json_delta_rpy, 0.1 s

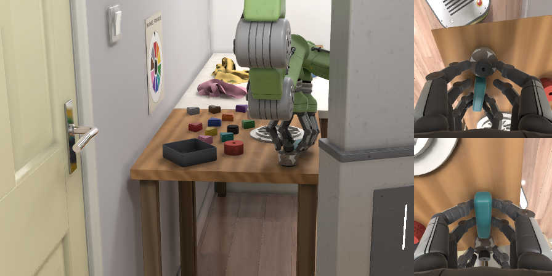R 481 -27 21, -17 11 -98, -55 -83 0, 20, tips 18 -17 146, 18 19 146, -18 19 145, -18 -18 145. L 395 31 53, 0 0 -100, 47 88 0, 39, tips 19 28 147, 18 -27 147, -18 -28 147, -18 27 147. Base. Camera -1298 652 591, 94 -22 -28, -23 -97 -2

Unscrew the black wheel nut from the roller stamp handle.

{"right": {"grip": 0.04}, "left": {"position": {"x": -1.9, "y": -2.2, "z": 0.0}, "rotation": {"roll": -0.1, "pitch": -0.1, "yaw": -12.2}}}
